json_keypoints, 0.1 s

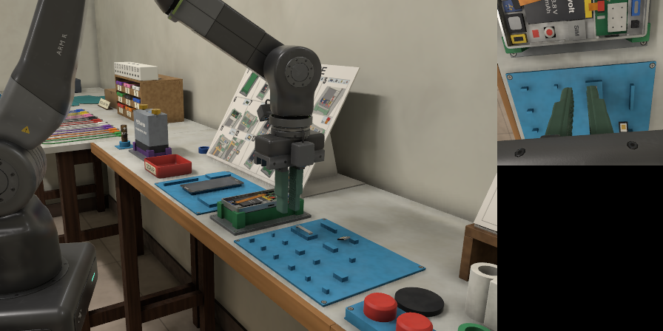R 518 -24 51, -1 0 -100, 92 39 0, 14. Camera 340 -779 333, 14 95 -27, 99 -14 0
{"arm": {"points": [518.5, -24.1, 171.4, 502.2, -30.4, 51.5, 533.4, -17.0, 51.3]}}

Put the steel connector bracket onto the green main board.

{"arm": {"points": [539.0, -36.5, 162.1, 523.2, -43.1, 42.2, 554.5, -29.8, 42.1]}}
